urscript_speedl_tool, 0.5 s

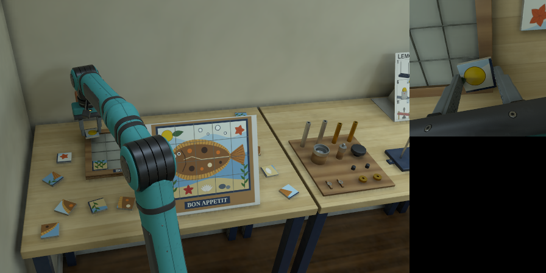R -359 952 1237, 0 100 0, -93 -1 -38, 50. Base. Camera 1010, 4 61 79, 100 -7 0

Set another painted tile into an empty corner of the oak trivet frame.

speedl(in_tool([-0.004, -0.024, 0.021, -0.01, 0.00, 0.15]), a=5)
rq_move(163)
set_base([0.000, 0.000, 0.000])
